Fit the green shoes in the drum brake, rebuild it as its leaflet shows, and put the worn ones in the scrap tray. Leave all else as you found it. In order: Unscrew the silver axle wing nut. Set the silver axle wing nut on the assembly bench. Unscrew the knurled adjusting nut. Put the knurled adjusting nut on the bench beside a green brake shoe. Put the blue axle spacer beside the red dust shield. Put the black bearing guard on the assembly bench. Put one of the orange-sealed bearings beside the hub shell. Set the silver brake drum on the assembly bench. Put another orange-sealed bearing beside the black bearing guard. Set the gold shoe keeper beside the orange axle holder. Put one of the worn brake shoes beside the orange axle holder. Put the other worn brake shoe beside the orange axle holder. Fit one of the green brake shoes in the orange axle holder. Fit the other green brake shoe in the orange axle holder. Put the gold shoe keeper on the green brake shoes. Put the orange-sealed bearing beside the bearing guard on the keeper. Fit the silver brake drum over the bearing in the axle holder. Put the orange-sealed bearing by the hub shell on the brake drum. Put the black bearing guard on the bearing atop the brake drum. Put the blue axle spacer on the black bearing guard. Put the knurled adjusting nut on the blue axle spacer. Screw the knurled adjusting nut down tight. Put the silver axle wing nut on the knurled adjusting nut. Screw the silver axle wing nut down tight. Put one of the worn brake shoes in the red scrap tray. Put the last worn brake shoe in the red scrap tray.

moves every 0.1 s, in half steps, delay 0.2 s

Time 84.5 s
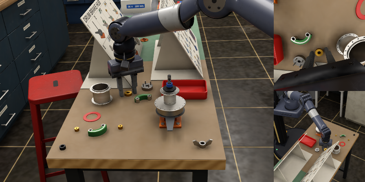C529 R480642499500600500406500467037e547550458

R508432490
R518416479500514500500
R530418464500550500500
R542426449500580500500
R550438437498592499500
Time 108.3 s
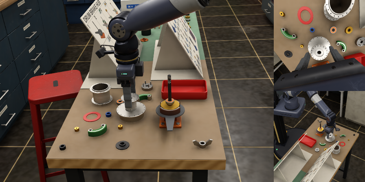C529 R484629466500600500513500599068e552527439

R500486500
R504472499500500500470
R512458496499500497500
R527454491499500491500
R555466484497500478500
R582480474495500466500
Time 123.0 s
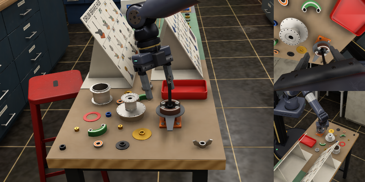C529 R508622464516595473586500551072e561520445

R515494512504560501500
R511496487504536501500
R509498465502512501500
R502506454
R497516454
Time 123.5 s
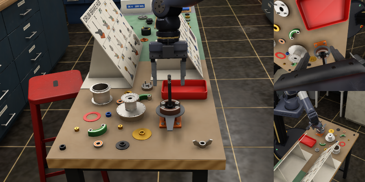C529 R514620469497597474600501491072e572512445

R498522471
R500524489
R503516499
hold
hold
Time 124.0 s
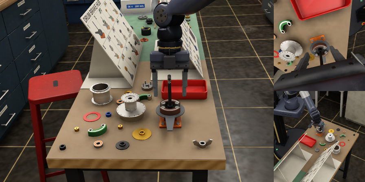C529 R514625462497597474600500491072e570512443

hold
R500508500
R500518500
R501524498
R501524498
R500518500
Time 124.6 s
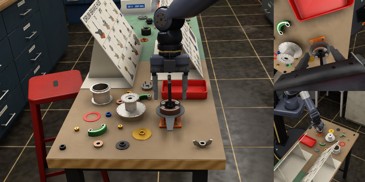C529 R514628462497597474600500491072e568514444

R500510500
hold
hold
R502500501500502500460
R502500501501502498460
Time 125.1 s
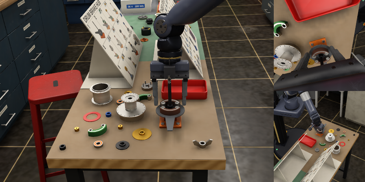C529 R513632462497597474600500491072e567515445

R503498499500500500460
R501498498500498500460
R500498500500500500490
R500500500500500500490
R503500499500500500490
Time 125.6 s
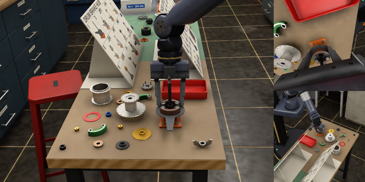C529 R513632462498597474600500491059e567515445

hold
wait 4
R502488501
R502476501
R503466499
R505462498500504500500
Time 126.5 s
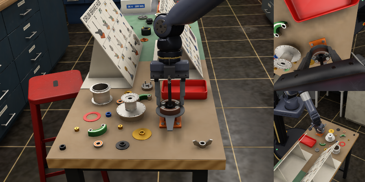C529 R514630462498597474600500490059e568514444

R513472500500528500500
R523484502500554500500
R531496503499572502500
R537502505499584502500
R540504506500590500500
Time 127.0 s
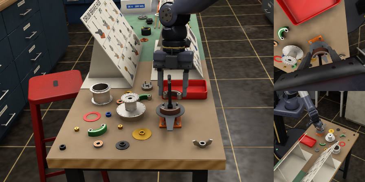C529 R516624462492597475595500469059e574509442

R540504506500592500500
R540506506500590500500
R538510507500588500500
R534518506500582500500
R530528507500570500500
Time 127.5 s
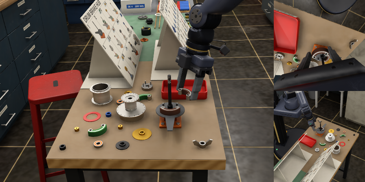C529 R528625464475597492532500405059e586501437

R520548503500542500500
R512564502
R506556500
R502534501
R501520498
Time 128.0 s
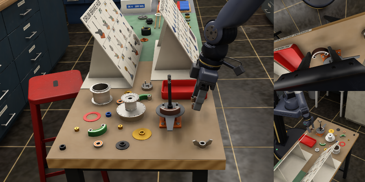C529 R534638465475597502491500400059e580505441

R500512500
hold
hold
R500502500500500500510
R500500500500500500511
